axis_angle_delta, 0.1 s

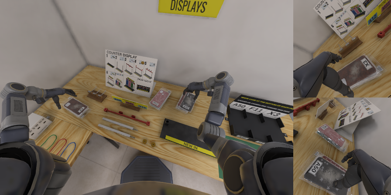R 554 -311 83, 0 0 -100, 55 83 0, 44, tips 15 5 126, 15 84 126, 6 45 63, -9 40 57, -21 41 52. L 495 540 100, 0 0 -100, -88 48 0, 96, tips 15 12 123, 21 -106 124, 4 -106 125, -13 -107 122, -28 -104 102. Base. Head 0 53. Camera 108 1 656, 60 0 -80, 0 -100 0

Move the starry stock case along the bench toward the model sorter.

right position: 0.0 0.0 0.0; rotation: 0.53 0.76 0.39 0.1; gripper: 4.8; thumb: 0.0 -0.4 -0.1; index: 0.0 0.0 -0.1; middle: 0.0 -0.2 1.1; ring: -0.1 0.0 0.9; little: 0.0 -0.1 0.8
left position: 0.0 0.0 0.0
head: 0.2 0.0
